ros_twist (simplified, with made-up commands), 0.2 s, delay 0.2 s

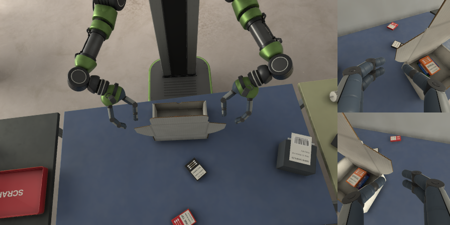R 555 -194 180, 66 40 -63, 52 -86 0, 34, tips 0 -26 146, 12 25 147, -12 25 147. L 555 197 181, 66 -41 -63, -52 -85 0, 35, tips 0 27 146, 12 -25 147, -12 -25 147. Base. Camera 868 18 1016, -37 -6 -92, 2 100 -8

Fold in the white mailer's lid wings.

right_twist: {linear: {x: 0.051, y: 0.095, z: -0.005}, angular: {x: -0.05, y: 0.08, z: 0.21}}
right_gripper: {position: 0.025}
right_thumb: {thumb_x: 0.000, thumb_y: 0.026, thumb_z: 0.000}
right_index: {index_x: 0.000, index_y: -0.027, index_z: -0.003}
right_middle: {middle_x: 0.000, middle_y: -0.025, middle_z: -0.002}
left_twist: {linear: {x: 0.043, y: -0.108, z: -0.001}, angular: {x: 0.05, y: 0.04, z: -0.18}}
left_gripper: {position: 0.025}
left_thumb: {thumb_x: 0.000, thumb_y: -0.023, thumb_z: -0.003}
left_index: {index_x: 0.000, index_y: 0.024, index_z: -0.003}
left_middle: {middle_x: 0.000, middle_y: 0.022, middle_z: 0.001}
cmd_vel: {linear: {x: 0.000, y: 0.000}, angular: {z: 0.00}}
